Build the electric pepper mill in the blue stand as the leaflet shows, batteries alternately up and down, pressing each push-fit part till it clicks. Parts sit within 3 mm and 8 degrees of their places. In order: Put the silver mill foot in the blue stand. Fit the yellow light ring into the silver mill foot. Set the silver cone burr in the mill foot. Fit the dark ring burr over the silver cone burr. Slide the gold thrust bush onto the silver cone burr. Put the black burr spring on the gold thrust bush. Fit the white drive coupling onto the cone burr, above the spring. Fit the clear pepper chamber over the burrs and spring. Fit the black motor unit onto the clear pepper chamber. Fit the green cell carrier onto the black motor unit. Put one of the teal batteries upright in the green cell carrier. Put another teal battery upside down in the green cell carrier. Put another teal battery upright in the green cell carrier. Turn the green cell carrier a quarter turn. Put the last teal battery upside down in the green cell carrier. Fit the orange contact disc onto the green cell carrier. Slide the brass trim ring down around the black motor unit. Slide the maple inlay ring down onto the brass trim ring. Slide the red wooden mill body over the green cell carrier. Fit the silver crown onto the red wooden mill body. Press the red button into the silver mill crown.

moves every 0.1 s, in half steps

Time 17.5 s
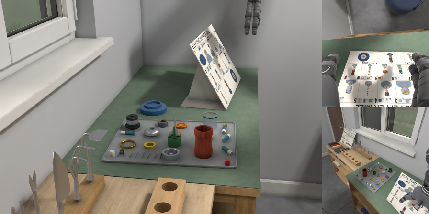C522 R596584695501600500466501406152t500408677i515590678m485590678e676433731

R502496498
R502488498e509512511
R502478496e520524522
R502456496e530516518
R502432498
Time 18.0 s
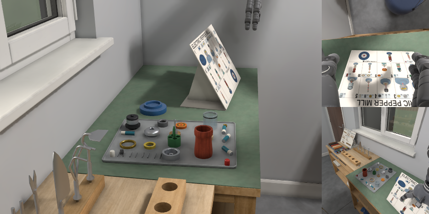C522 R596577696500600500466500406152t500408677i515590678m485590678e681435733

R500414496
R500406494
R502408496
R502414498
R500430498
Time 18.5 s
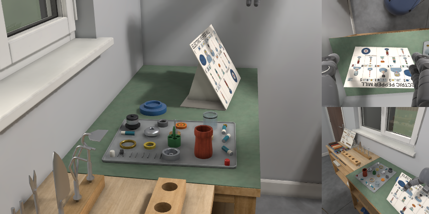C522 R596554695500600500466500406152t500408677i515590678m485590678e692425728

R500452498
R500474498
hold
hold
R502496496
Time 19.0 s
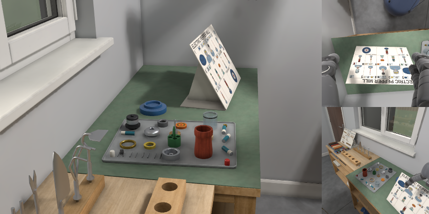C522 R596549695501600500466500406152t500408677i515590678m485590678e694422726

hold
B500502502
B501508508
B502517516
B502525524
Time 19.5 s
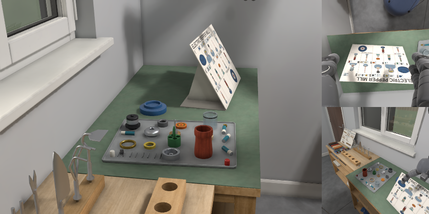C522 R590549687500600500469500405152t500408677i515590678m485590678e687422722

B503532531
B503539538
B503547545
B504553551
B504558556
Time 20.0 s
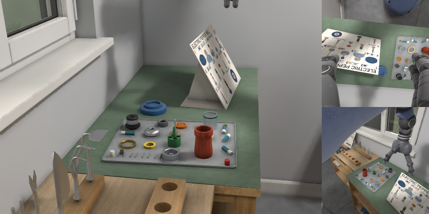C522 R560549643501600500485500401152t500408677i515590678m485590678e654421696

B503562560
B504566564
B504568566
B504569567
B504570567
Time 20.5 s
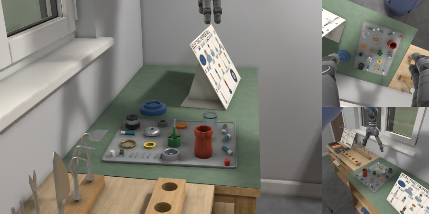C522 R532549571501600501510501400152t500408677i515590678m485590678e611421646

B504570567
B503568565
B503564562
B504561559
B504556554
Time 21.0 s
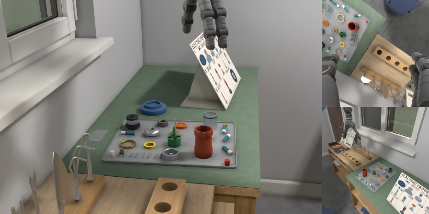C522 R522549497500600501533501406152t500408677i515590678m485590678e580422588

B503551549
R502498501 B503544543
B503537536
B502530529
B502522521
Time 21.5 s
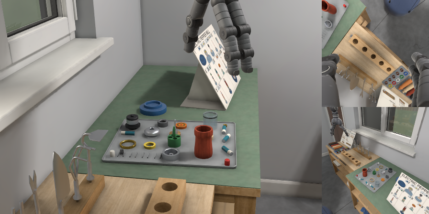C522 R525549452500600501546501411152t500408677i515590678m485590678e569422548

B501514513
hold
hold
hold
hold
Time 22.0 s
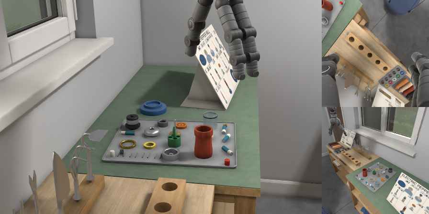C522 R525549449500600500547500412152t500408677i515590678m485590678e568422541

hold
hold
R504502498
R503512503e497520506
R503520503e499532504
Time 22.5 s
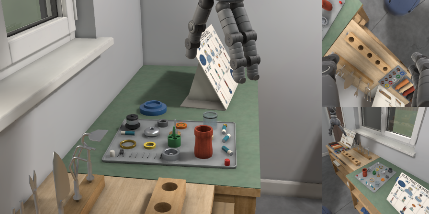C522 R525551448500600501547501412152t500408677i515590678m485590678e567423541

R503528500e499540504
R503536497e496542502
R503544497e493546502
R504546498e493548502
R504540498e497546503
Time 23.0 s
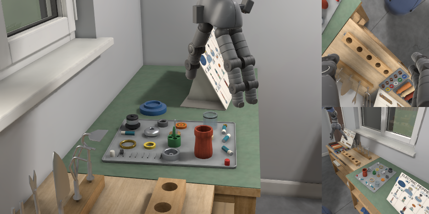C522 R525563448500600501547501412152t500408677i515590678m485590678e567434541

R503538500e497546503
R503538500e496546504
R504536498e497544503
R504536498e497544503
R504536498e497544503
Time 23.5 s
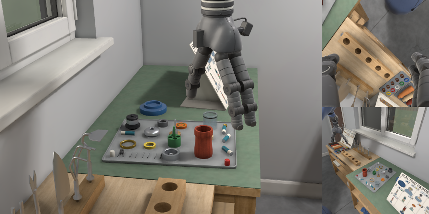C522 R525574448500600501547501412152t500408677i515590678m485590678e567445541

R503534500e499544504
R503536500e497546503
R503538500e497546503
R504536498e497544503
R503532497e497542503
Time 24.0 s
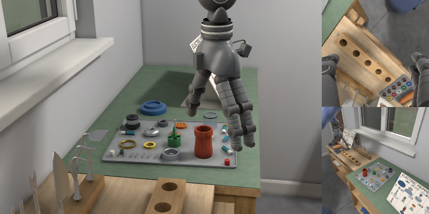C522 R525585448500600501547500412152t500408677i515590678m485590678e567456541

R501536499e497542503
R503536500e497544503
R503536500e497544503
R504536498e497544503
R504536498e497544503
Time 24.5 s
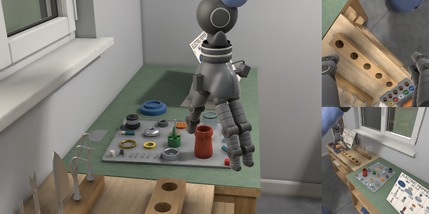C522 R525595448500600501547500412152t500408677i515590678m485590678e567466541

R503534500e499544504
R503534500e499544504
R503536500e497544503
R503536497e497544503
R503534497e499544501
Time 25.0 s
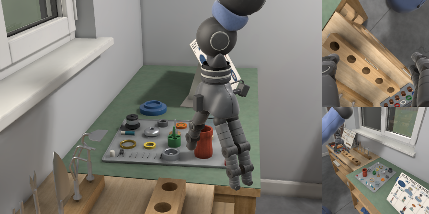C522 R525606448500600501547500412152t500408677i515590678m485590678e567477541

R503530500e502542504
R503522500e502536504
R503514500e500526503
hold
hold
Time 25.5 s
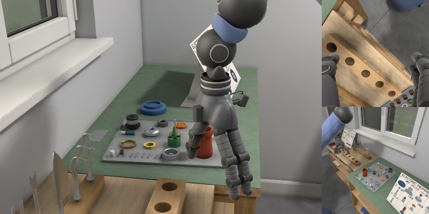C522 R525611448500600501547500412152t500408677i515590678m485590678e568484541

hold
hold
E498500
E486496
E462489
E431481
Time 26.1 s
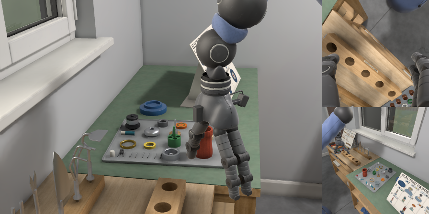C522 R525611448500600501547501412152t500408677i515590678m485590678e568484541

E400473
E374466
E356460
E345457
E344457
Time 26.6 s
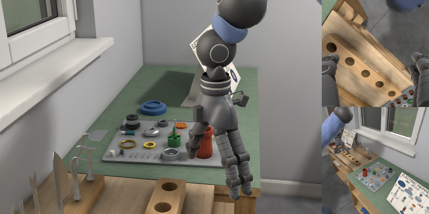C522 R525611448500600501547501412152t500408677i515590678m485590678e568484541

E352459
E369464
E394471
E426479
E458488
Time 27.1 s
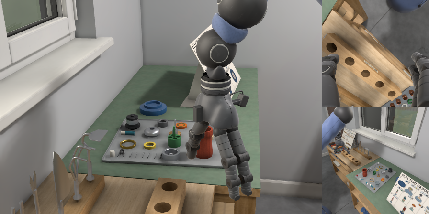C522 R525611448500600501547501412152t500408677i515590678m485590678e568484541

hold
hold
hold
hold
hold
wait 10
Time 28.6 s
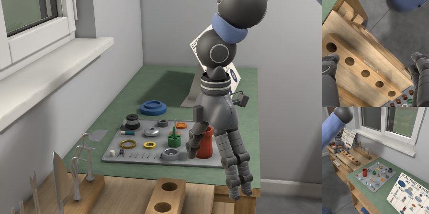C522 R525611448500600501547501412152t500408677i515590678m485590678e568484541

R501484504
R499474514t500504500i500496500m500496500
R492476543500502500500t500512500i500488500m500488500
R484488574500504500500
R479498592500504500500t500510499i500489499m500489499
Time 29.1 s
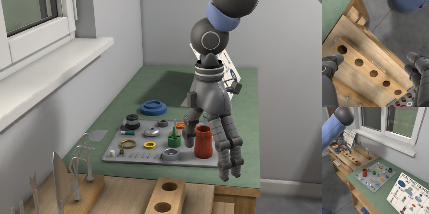C522 R523607458500600500546500411139t500418677i515580679m485580679e573486550

R478506598501504502500t500508499i500490499m500490499
R478512598t500507500i500489500m500489500
R478514598503504500500t500506500i500488500m500488500
R478516598t500506500i500487500m500487500e530526551
R478518598503504500500t500507500i500488500m500488500e538508538
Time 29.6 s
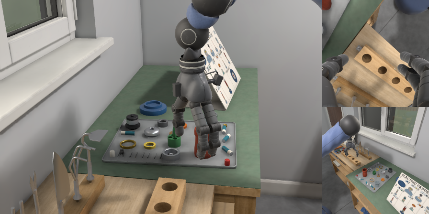C522 R516612487501600499543499410109t500430677i515561678m485561678e581496569

R478520598t500508500i500488500m500488500e534514539
R478522598503504503500t500508500i500488500m500488500e526528543
R477526599t500509500i500488497m500488497e523536546
R478526598504504502500t500509500i500488491m500488491
R479528595t500510500e523508520
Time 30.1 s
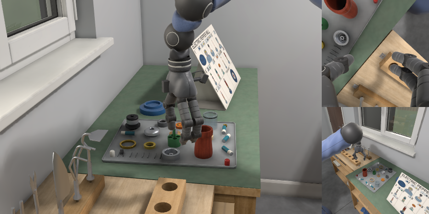C522 R510619511501600499540499409081t500441677i515544675m485544675e590503581

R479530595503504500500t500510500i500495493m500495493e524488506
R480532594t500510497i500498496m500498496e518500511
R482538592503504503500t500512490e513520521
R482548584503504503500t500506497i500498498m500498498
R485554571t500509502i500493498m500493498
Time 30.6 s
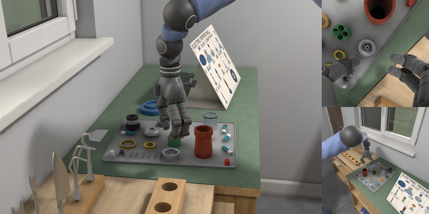C522 R504632538501600499537499407058t500457671i515538667m485538667e595505585

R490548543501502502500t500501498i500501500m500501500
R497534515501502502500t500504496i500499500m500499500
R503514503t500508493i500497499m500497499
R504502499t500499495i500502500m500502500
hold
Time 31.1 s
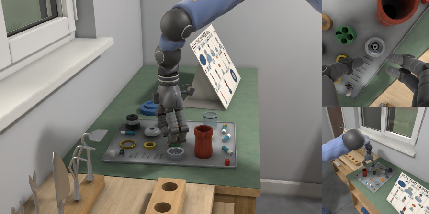C522 R503638542500600500537500407050t500463666i515536666m485536666e594509587

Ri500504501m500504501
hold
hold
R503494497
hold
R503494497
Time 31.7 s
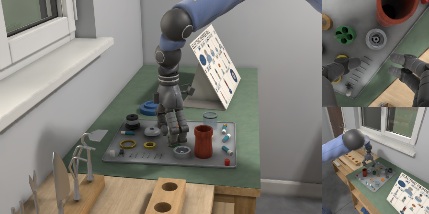C522 R503638542500600500537500407056t500459665i515538667m485538667e594509587

hold
hold
R504492499500506500500
R508486501500512500500
R514490504500522500500
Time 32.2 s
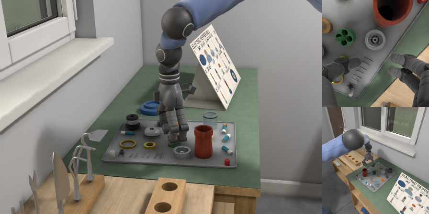C522 R504637542500600500530500405056t500459665i515538667m485538667e595509588

R518498506500530500500
R522506507500534500500
R522506507500536500500
R523506509500536500500
R523504509500536500500
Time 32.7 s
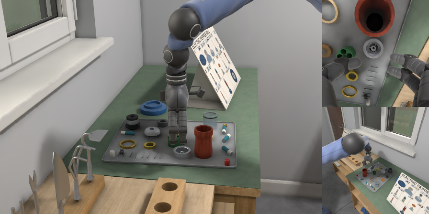C522 R509639545500600500497500400056t500459665i515538667m485538667e599512592

R522504507500534500500
R519506507500532500500
R515508505500524500500
R510508502500514500500
hold
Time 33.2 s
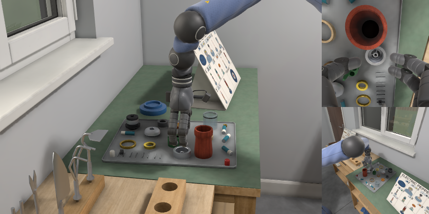C522 R513641546500600500475500403056t500459665i515538667m485538667e602514595

R502500499502502499500
hold
hold
R503506500
R504516499
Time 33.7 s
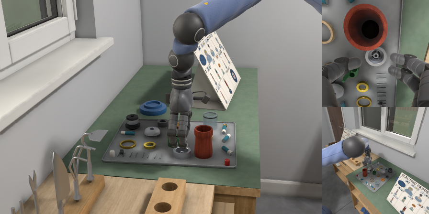C522 R513643546500600500475500403056t500459665i515538667m485538667e601515595

R503530497e487516503
R502538499
R502530499
R502518499
hold
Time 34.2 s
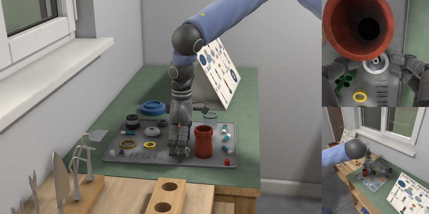C522 R513651546501600500475500403056t500459665i515538667m485538667e599519595

hold
Rt500503498i500496494m500496494
R502500499t500513494i500488494m500488494
Rt500513494
Rt500508497i500492498m500492498
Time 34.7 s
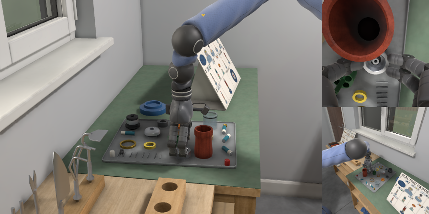C522 R512651546500600500475500403043t500466661i515532662m485533662e598519595

R503498500t500497502i500502500m500501500
Rt500497503i500501499m500500499
hold
R503500500498500501500t500501499i500499498m500499498
Ri500499498m500498498
